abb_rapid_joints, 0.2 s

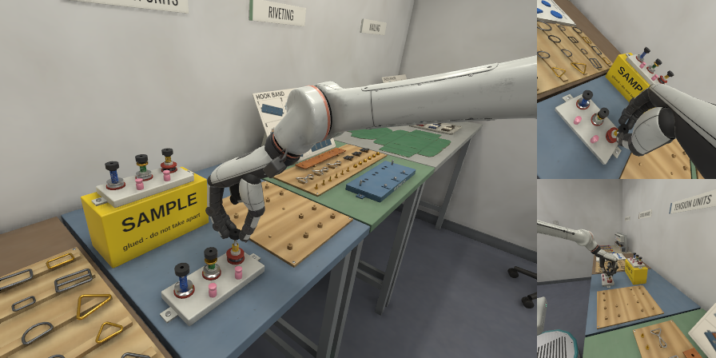R joints 12 0 106 -2 43 -27, 632 -75 85, 1 -1 -100, 100 -3 1, 16, tips 21 48 176, 33 86 177, 9 85 178, -14 61 79, -31 60 72. Torso joints 334. Camera 369 363 441, 37 -83 -42, -90 -43 5
MoveAbsJ [11.5,-0.1,106.0,-2.2,43.1,-26.7], vmax, fine, tool0;
g_MoveTo 16.5;
Set_thumb [21.0,47.6,176.5];
Set_index [33.2,85.6,177.3];
Set_middle [9.0,85.2,177.7];
Set_ring [-14.1,61.3,79.3];
Set_little [-31.3,59.7,72.0];
Set_torso [333.8];

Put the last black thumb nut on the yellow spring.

MoveAbsJ [11.5,0.0,106.7,-1.9,42.1,-26.6], vmax, fine, tool0;
g_MoveTo 1.4;
Set_thumb [20.6,59.9,172.8];
Set_index [32.4,81.2,176.0];
Set_middle [8.5,77.8,174.9];
Set_ring [-14.3,61.7,79.1];
Set_little [-30.7,59.5,72.3];
